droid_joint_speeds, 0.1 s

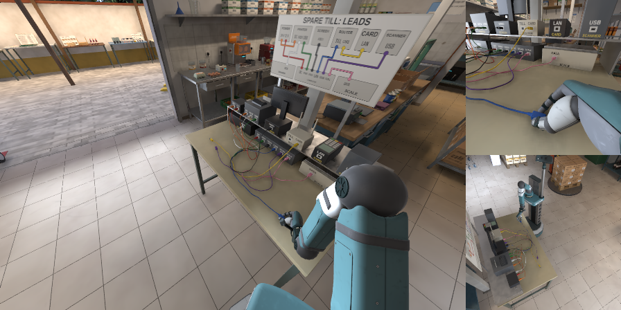R joints -23 41 143 -55 53, 455 204 14, 18 59 -78, 96 -29 1, 3, tips 16 34 125, 16 60 126, 6 43 74. Torso joints 657. Base. Head 32 42. Camera 10 218 766, 63 40 -67, 54 -84 0

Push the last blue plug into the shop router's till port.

[0.00, 0.00, 0.00, 0.00, 0.00, 1.00, 0.000, 0.000, 0.000, 0.000, 0.000, 0.000, 0.000, 0.000, 0.000, 0.000, 0.000, 0.000, 0.00, 0.00, 0.00]
